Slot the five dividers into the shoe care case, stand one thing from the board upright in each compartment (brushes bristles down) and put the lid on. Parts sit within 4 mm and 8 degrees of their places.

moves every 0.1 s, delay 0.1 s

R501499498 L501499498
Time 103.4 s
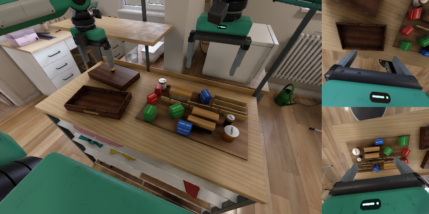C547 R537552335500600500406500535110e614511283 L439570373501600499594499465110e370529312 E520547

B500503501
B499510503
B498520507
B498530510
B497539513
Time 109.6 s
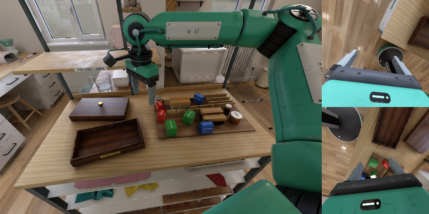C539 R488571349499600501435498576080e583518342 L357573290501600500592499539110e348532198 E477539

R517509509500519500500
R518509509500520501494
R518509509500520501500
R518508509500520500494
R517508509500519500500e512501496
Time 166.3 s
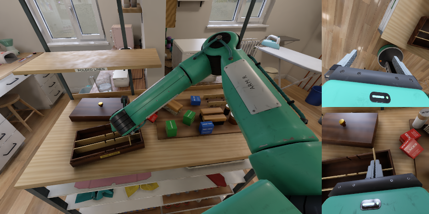C539 R459619364479571567595499531002e548532350 L357574290501600500592499539110e349532198 E477539

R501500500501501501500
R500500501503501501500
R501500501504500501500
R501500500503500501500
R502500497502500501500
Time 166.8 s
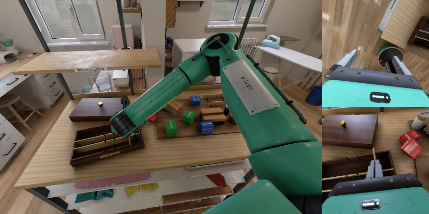C539 R459619365478568570595499531002e547533351 L357574290501600500592499539110e349532198 E477539

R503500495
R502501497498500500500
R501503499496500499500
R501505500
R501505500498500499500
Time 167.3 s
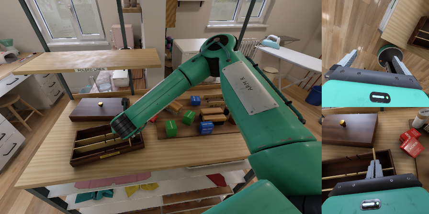C539 R459620364479569569595499531002e547534351 L357574290501600500592499539110e348532198 E477539

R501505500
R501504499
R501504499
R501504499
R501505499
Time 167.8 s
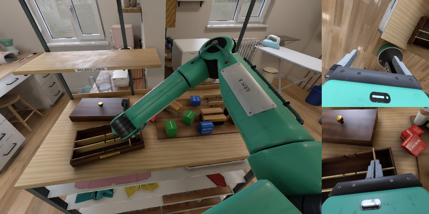C539 R459623364479570568595499531002e547536351 L357574290501600500592499539110e348532198 E477539

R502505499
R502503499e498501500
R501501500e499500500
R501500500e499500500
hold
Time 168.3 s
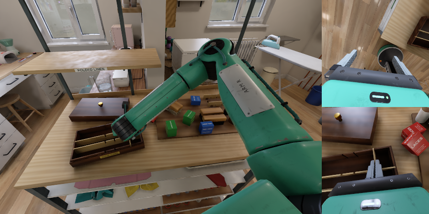C539 R459625364479571568595499531002e546537351 L357574290501600500592499539110e348532198 E477539

hold
hold
R501499499500500501510
hold
R501499499500500500500
hold
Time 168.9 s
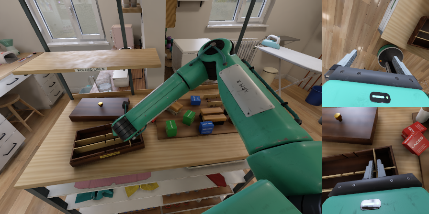C539 R459625364479570568595499531012e546537351 L357573290501600500592499539110e348532198 E477539

R502495499
R503489499
R503479499
R503468499e508479495
R513465505499504500500e516476494
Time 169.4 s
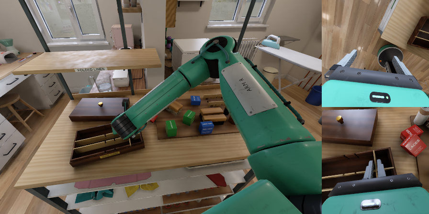C539 R460620364479571568595499531012e549532350 L357574290501600500592499539110e348532198 E477539

R531471515497509499500e530482496
R545482523495514499500e539490498
R551490526493517500500e539495498
R551496526492518500503e537500498
R549499524492518500500e535503498
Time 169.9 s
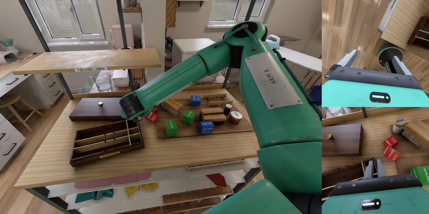C539 R478609374493576565599500510012e567526349 L357573290501600500592499539110e348532198 E477539

R549500524492518500500e533505497
R549500524492518501500e533505496
R549500524492518501500
R548501524493518502500
R548501524493518502504
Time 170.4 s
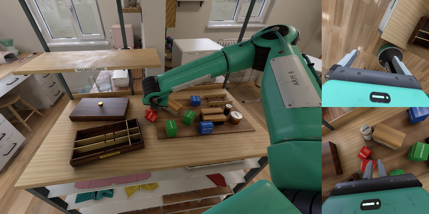C539 R503609387511585552598501478015e586529346 L357574290501600500592499539110e348532198 E477539

R548501523492518503500e527507493
R547500523492518503500
R547499523493518503500
R547500524493518504500
R546500524494518504500
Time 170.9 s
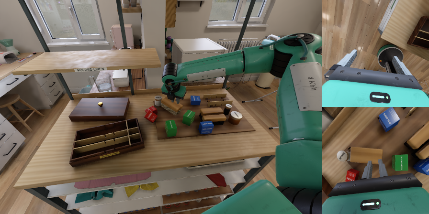C539 R528610399520592534585501448019e600533342 L357573290501600500592499539110e348532198 E477539

R546500524494518504503e516507494
R546499524494518505500
R545499524495518506500
R545500524495518506500
R545500524495517506500
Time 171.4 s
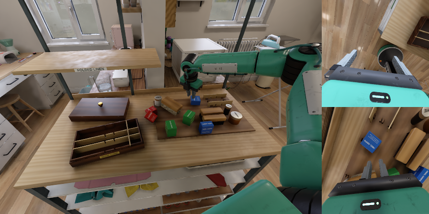C539 R551610412519597517564501423022e608538339 L357573290501600500592499539110e348532198 E477539

R545500525496517506500
R545499525497518506500e500507502
R545499525497518506500e497508504
R543500525497518507500e494509505
R542504524498517507500
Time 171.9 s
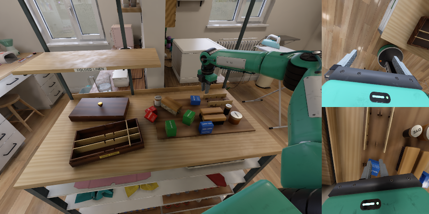C539 R574611425511599504537500407022e609543339 L357573290501600500592499539110e348532198 E477539

R539507523499516506500
R534510520500514505500
R527513516500510503500
R519515511500506502500
R511514506500503501500
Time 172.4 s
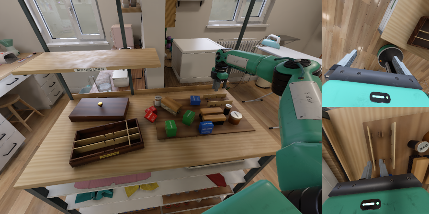C539 R592616435501600500513499401022e604550344 L357573290501600500592499539110e348532198 E477539

R505511502
R501506500501501500500
hold
R500500498
hold
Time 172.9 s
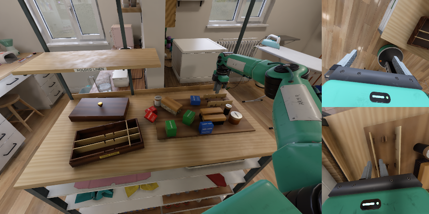C539 R594621437500600500511500401022e603553344 L357573290501600500592499539110e348532198 E477539

hold
hold
hold
R499498498
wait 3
R500504499
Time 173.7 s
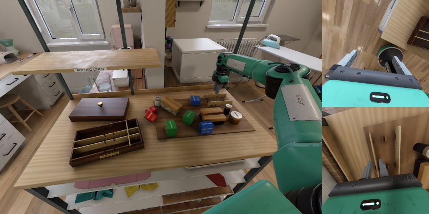C539 R594621437500600500511500401022e603552344 L357573290501600500592499539110e348532198 E477539

R499510499
R499516499
R499517499
R499515498
R499509498
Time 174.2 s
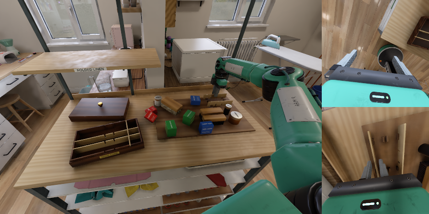C539 R593629437500600500511500401022e602556345 L357573290501600500592499539110e348532198 E477539

R500504499
hold
hold
R500498498500500499477
hold
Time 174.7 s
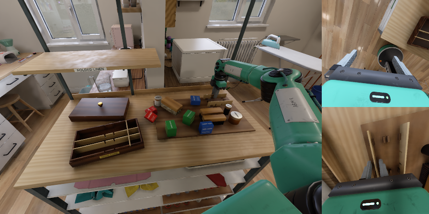C539 R593630437501600500511500401014e602557345 L357573290501600500592499539110e348532198 E477539

hold
hold
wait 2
R500495499
R500490499
R500484499
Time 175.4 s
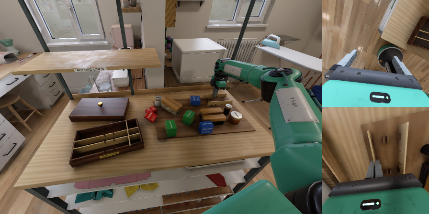C539 R593629437501600500511500401003e602556345 L357573290501600500592499539110e348532198 E477539

R500480498
R500479498
R500482498
R500486499
R500491499
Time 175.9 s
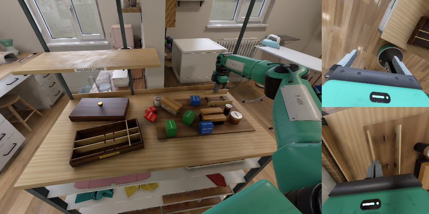C539 R593620437501600500511500401003e603552344 L357573290501600500592499539110e348532198 E477539

hold
hold
hold
R501492498
R500486496
R493478492500499500500
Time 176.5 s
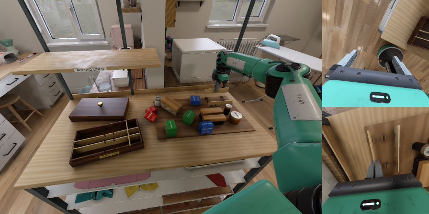C539 R593617436501600500511500401003e604550343 L357573290501600500592499539110e348532198 E477539

R483475487500496500500
R468477479501491501500e512481491
R458484472501486501500
R452491469502483501500
R450496468502482502500
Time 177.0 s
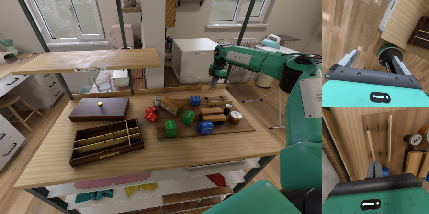C539 R579607428501600502525502403003e611543338 L357573290501600500592499539110e348532198 E477539

R450499468501482502500
R450500468501482502500
R449500469502481503500
R450501469502481503500e495495502
R450501468501482503500
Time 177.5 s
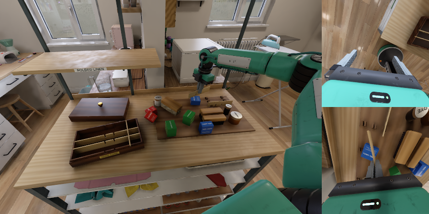C539 R553607412497600506555507417003e613541336 L357573290501600500592499539110e348532198 E477539

R450500468501482503500
R450500469502482503500
R450500469502482503500
R450501469501482503500
R450500469501482503500e479496511
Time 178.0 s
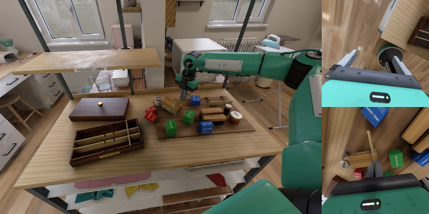C539 R527608397490599507578512439003e607540340 L357573290501600500592499539110e348532198 E477539

R451500469501482503500e477494511
R451500469501482503500
R451500469501482503500
R450499469501482503500
R451500469501482503500
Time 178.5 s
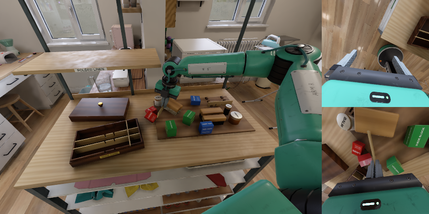C539 R501608381484599505593517468003e594538346 L357574290501600500592499539110e348532198 E477539

R451499470501482503500e464496511
R451499470501482503500
R451498470501482502500
R451498469501482502500
R452498470501482502500
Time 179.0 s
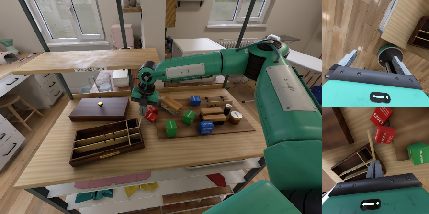C539 R474608365480598500598520500003e574537351 L357573290501600500592499539110e348532198 E477539

R453499471500483502500
R455503472500484501500
R460507475501487501500e458505502
R468511480501491501500e464504500
R481515488501495501500
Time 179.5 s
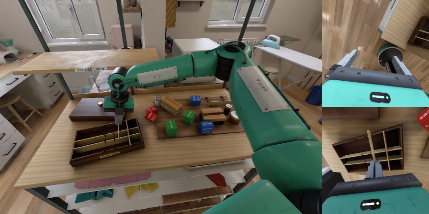C539 R451610351479598495594522527003e553539352 L357574290501600500592499539110e349532198 E477539

R493519494500498500500
R500516499
R501510500500500500500
R501504500
R501502499
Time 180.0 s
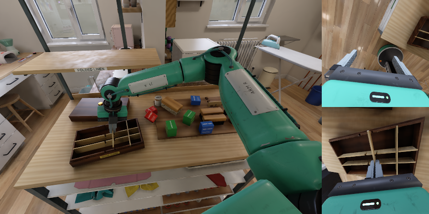C539 R447618349479598494593521530003e550542353 L357573290501600500592499539110e348532198 E477539

hold
hold
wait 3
R503499500
hold
hold
